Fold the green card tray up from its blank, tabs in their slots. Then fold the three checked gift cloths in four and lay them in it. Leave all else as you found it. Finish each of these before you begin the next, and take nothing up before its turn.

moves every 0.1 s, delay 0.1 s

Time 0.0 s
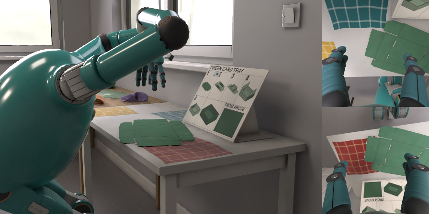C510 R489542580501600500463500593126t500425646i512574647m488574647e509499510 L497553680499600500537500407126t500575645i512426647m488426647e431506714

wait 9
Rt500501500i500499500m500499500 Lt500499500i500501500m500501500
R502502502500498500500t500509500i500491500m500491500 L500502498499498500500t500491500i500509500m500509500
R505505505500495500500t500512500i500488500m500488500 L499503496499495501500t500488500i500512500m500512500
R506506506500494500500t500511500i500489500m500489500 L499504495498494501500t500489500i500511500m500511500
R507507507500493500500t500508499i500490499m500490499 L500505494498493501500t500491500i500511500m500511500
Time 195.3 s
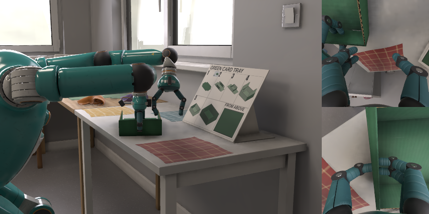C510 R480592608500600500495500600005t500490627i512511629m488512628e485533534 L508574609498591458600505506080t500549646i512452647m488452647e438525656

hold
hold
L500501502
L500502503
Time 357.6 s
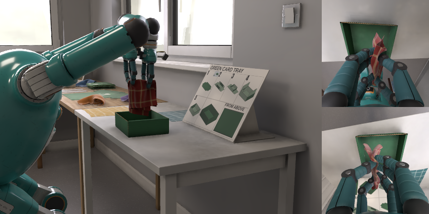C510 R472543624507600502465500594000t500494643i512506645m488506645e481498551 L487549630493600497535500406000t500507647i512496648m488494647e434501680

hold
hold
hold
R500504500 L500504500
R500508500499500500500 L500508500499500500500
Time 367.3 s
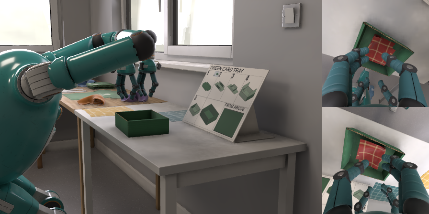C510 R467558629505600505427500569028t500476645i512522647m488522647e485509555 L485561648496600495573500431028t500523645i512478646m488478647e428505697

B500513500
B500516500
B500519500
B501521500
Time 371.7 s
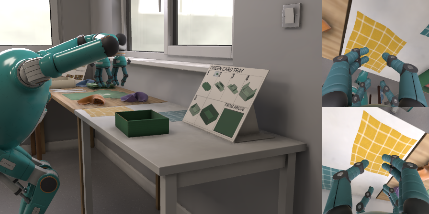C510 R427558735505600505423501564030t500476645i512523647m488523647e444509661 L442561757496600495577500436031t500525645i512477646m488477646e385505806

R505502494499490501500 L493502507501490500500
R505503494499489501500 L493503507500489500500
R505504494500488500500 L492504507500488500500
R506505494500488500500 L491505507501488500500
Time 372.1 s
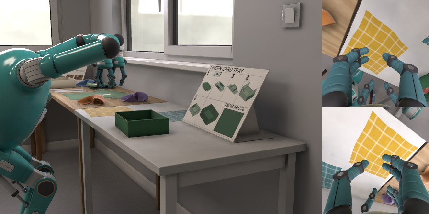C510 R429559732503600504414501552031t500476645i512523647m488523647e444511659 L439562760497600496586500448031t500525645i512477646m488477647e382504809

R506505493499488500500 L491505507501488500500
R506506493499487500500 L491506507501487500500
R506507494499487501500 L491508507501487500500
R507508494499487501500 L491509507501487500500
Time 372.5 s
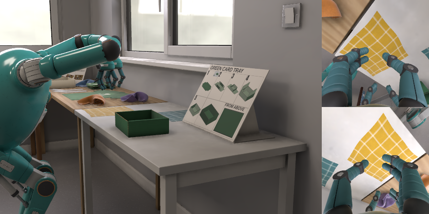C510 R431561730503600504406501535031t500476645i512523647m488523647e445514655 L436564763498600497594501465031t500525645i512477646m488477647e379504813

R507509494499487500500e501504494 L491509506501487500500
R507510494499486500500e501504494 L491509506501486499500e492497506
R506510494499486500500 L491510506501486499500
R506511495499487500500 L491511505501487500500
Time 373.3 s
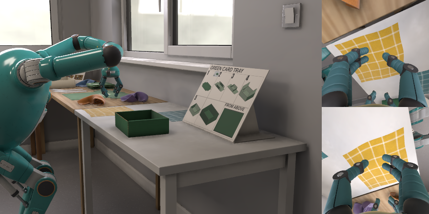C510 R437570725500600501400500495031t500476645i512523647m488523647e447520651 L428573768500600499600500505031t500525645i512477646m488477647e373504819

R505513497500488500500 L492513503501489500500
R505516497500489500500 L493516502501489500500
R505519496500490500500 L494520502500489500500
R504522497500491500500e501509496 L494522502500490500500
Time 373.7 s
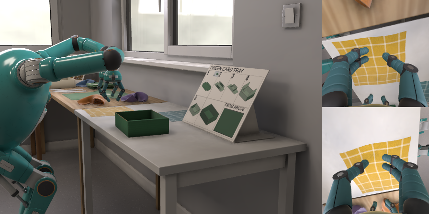C510 R439576723500600500403500477031t500476645i512523647m488523647e447524649 L424579769500600500597500522031t500525645i512477646m488477647e372506821

R504523498500491500500e501508497 L495522501500492500500e501506502
R503521498500492500500 L495521501500493500500e501504501
R503518498500494500500 L496517500500493500500
R502510499500496499500 L498510500
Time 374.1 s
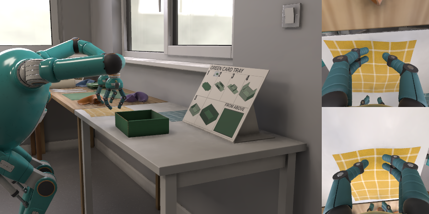C510 R441586722499600500406499465031t500476645i512523647m488523647e448528648 L422589770500600500594500535031t500525645i512477646m488477647e372509822

R500503500
hold
R500500500
hold
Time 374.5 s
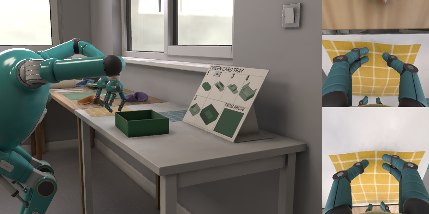C510 R441589722500600500408500461031t500476645i512523647m488523647e448530648 L421591770500600500592500538031t500525645i512477646m488477647e372510822

hold
L500501500
R500503501 L500503500
R500506501 L500505501
R500507501 L500507501
R500507501 L500507500
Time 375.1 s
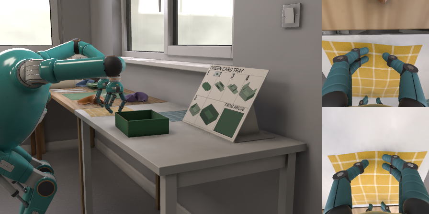C510 R442590722500600500408500461031t500476645i512523647m488523647e448530648 L421593770500600500592500538031t500525645i512477646m488477647e373510822

R501507501 L500506500
R501507500 L500506500
R500506500 L500506501
L500505501
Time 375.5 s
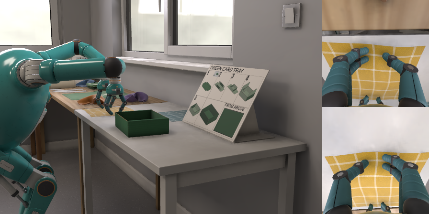C510 R442592722500600500408500461031t500476645i512523646m488523646e448532648 L421594770500600500592500538031t500525645i512478646m488477646e373511822

R501505500 L500504501i500498501
R501504500 L500503501t500499500m500499501
Rt500500501
hold
Li500498501
Ri500500501
Rt500504500i500497500m500496500 Lt500496500i500502501m500503501
R500504500500500501500t500505500i500496500m500495500 Lt500495500i500504500m500504500
Rt500505500i500495500 Li500504500m500505500
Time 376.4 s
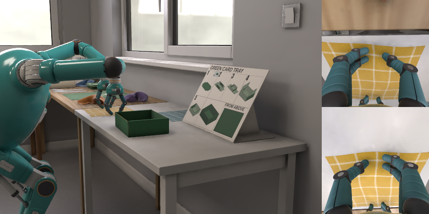C510 R442592722501600500408501461030t500476646i512523646m488523647e448532648 L421594770500600500592500538029t500524645i512478646m488477646e373511822

R500503500t500505500i500496500m500495500 Lt500495500i500505500m500505500
Rt500505500i500496500m500495500 Lt500495500i500504500m500504500
Ri500496500m500495500 Li500504500m500504500
Rt500504500i500496500m500495500 Lt500495500i500504500m500504500
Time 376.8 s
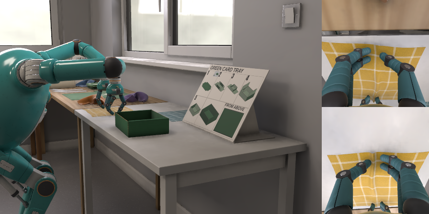C510 R442592723500600500408500461018t500483645i512518646m488517647e448532648 L421594770500600500592500538018t500517645i512483646m488483646e373511822

R500504499t500504500i500496500m500495500 Lt500495500
Rt500504500i500496500m500495500 Li500503501m500504501
Rt500504500i500496500m500495500 Lt500495500i500504501
R501503499t500504500i500496500m500496500 Lt500495500m500504500
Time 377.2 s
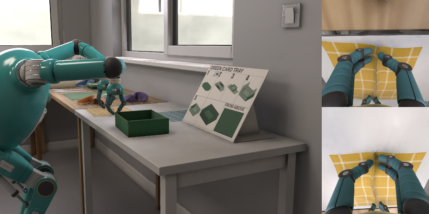C510 R442592723500600501408500461008t500487645i512514646m488512646e448532648 L421594770500600500592500538011t500513646i512485646m488486646e373511822

Ri500496501m500496501 Lt500494500i500505500m500505500
Rt500503501m500496501 Lt500494500i500503500m500506500
R500504499t500503500i500496500m500495500 Lt500499499i500501499m500505500
Rt500504500i500495500m500494500 Lm500506499
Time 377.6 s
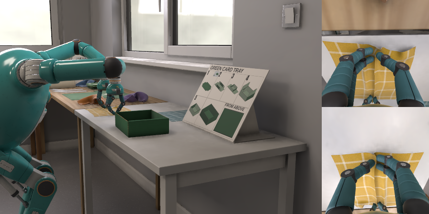C510 R442592723500600501408500461001t500491645i512510647m488508647e448532648 L421594770500600500592500538003t500509646i512487647m488490647e373511822

R501504500t500501500i500494500m500493500 L500503501m500506500
Rm500498500
R501504499i500493499m500499499 Lm500504500
R501504499t500503499i500497499m500496499 L501503501t500498499m500500499
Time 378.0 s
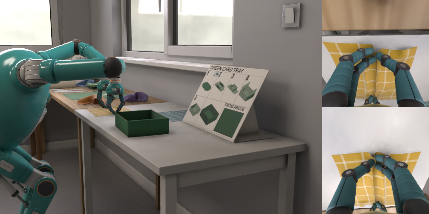C510 R441592723500600501408500461000t500490646i512507648m488505648e448532648 L421594770500600500592500538000t500510645i512488646m488497646e373511822

Rt500507497i500495497m500493497 L501504501t500494498i500503499m500502498
R501503499t500510496i500493497m500490497 Lt500491496i500505498m500504497
Ri500493497m500490496 Lt500492497m500505498
Rt500510496
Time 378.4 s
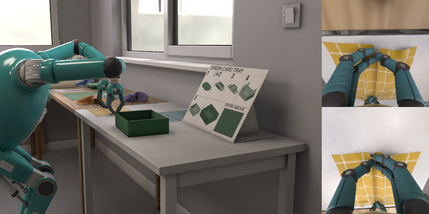C510 R442592723500600501408500461000t500490646i512506647m488504648e448532648 L421594770500600500592500538000t500508645i512490645m488497646e373511822

R500504499i500493497
hold
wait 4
R501500499t500514493i500490495m500488494 L499500501t500491496i500504499m500508497
R501496499t500517492i500487494m500486493 L499496501t500487493i500507497m500511495
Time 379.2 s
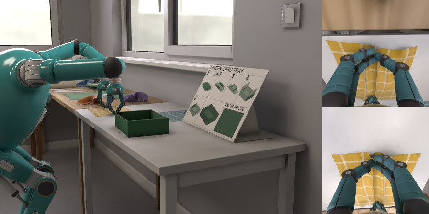C510 R442592723500600501408500461000t500491646i512506647m488504647e448532648 L421594770500600500592500538000t500507644i512492644m488497646e373511822

R501492500t500517491 L500492501
R501489500 L501489500m500512495
R501489500 L501488500i500506498
R502488500499501500500 L501487501
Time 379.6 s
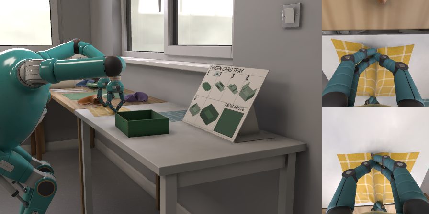C510 R442588723500600500408500461000t500492645i512504646m488503647e448531648 L422591770500600500592500538000t500505643i512494644m488497646e372510822

R502487500 L501487501
R502487501 L502487501499500500500m500512494
R503487501 L503486502i500507497
R505486501 L505486502
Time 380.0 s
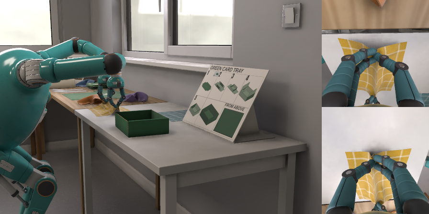C510 R443583723500600499407499462000t500492645i512504646m488503647e448528649 L422585770500600499592500538000t500505643i512494644m488497646e371508822

R506485501 L507486502
R508485502500501499500 L508485502
R509486502 L509485502
R510486502 L510486503500501500500
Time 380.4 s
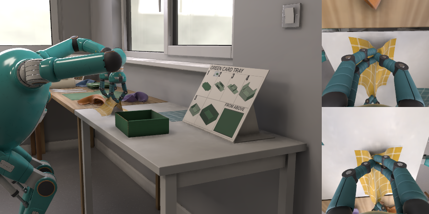C510 R446576724500600499407500463000t500492645i512504646m488503647e448525650 L425579771500600499592500538000t500505643i512494644m488497646e371506822

R511487502 L511487503
R511488503e499491503 L511488503e503493494
R511489503500501500500 L511489503
R511489503 L512490503
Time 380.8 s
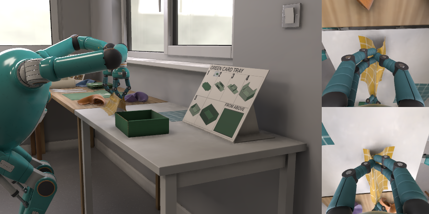C510 R450571725500600500407500463000t500492645i512504646m488503647e447523651 L430573772500600499593500537000t500505643i512494644m488497646e372504820

R511491502 L512491503
R511492503 L512491504
R511492503 L512492504
R512493503 L512493503
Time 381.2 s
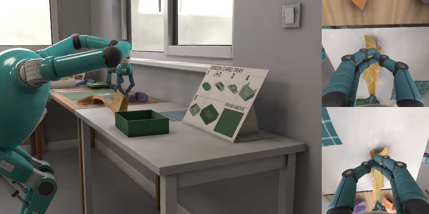C510 R455567726500600499407500464000t500492645i512504646m488503647e447521653 L436569774500600499593500537000t500505643i512494644m488497646e374503817

R512494503 L512494503
R512494503 L512495503
R511495503 L511496503
R510496503 L510496503
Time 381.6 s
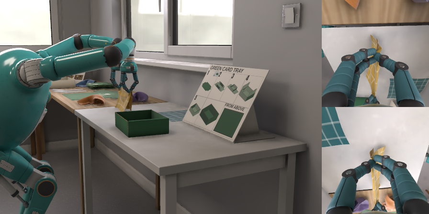C510 R460564727500600499407500464000t500492645i512504646m488503647e447520656 L441567775500600499593500537000t500505643i512494644m488497646e377503815

R509497502 L509497503
R508497502 L508498502
R505498501 L505499502
L502499501
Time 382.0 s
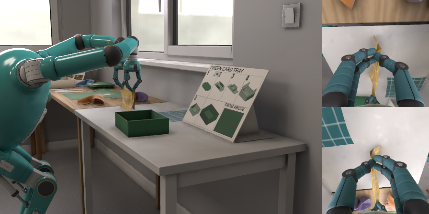C510 R463563728500600500407500464000t500492645i512504646m488503647e446519658 L445565776500600499593500537000t500505643i512494644m488497646e379504813

hold
hold
hold
hold
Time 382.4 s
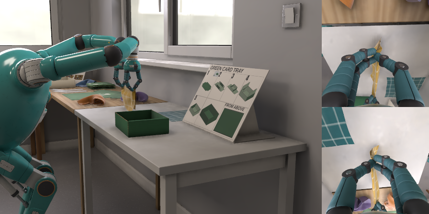C510 R464563728500600500407500464000t500492645i512504646m488503647e446519658 L445565776500600499593500537000t500505643i512494644m488497646e379504813

hold
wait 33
L499500500
R497502499500500499500 L497502499501500499500
R494504498 L495503498
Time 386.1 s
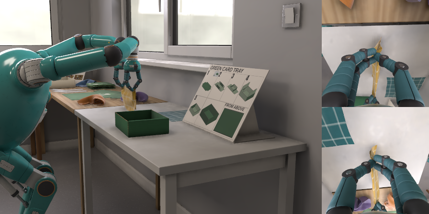C510 R464563728500600500407500464000t500492645i512504646m488503647e446519658 L445565776500600499593500537000t500505643i512494644m488497646e379504813

R493505497501500498500 L493504497501501498500
R492505497502500498500 L492505497502501497500
R491506497502500497500 L491506496502500497500
R490506496501500497500 L490506496501500497500
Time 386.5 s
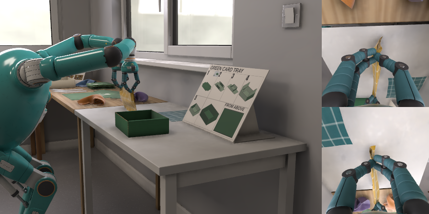C510 R461565728503600501407503464000t500492645i512504646m488503647e447520655 L442567775503600502593497536000t500505643i512494644m488497646e377503815

R490506495501500497500e500499491 L489506496501500497500
R489506496502500496500e499497489 L489506496501500496500
R488507495502499496500 L488507495502500496500e492499506
R487508495501500496500 L488509495502500496500e493497504
